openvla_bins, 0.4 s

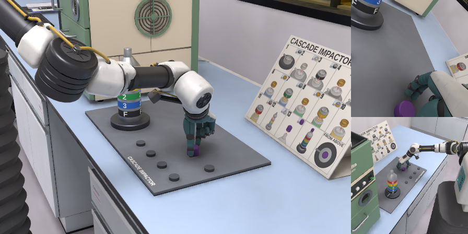R 47 79 1220, -1 92 39, 19 -38 90, 50, tips 15 14 124, 24 79 125, 7 80 125, -10 40 66, -22 39 60. Base. Camera 581, 0 -92 -39

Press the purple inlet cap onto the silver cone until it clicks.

128 129 128 128 128 128 95 128 135 128 128 121 128 128 121 128 128 128 128 128 128 128 128 128 128
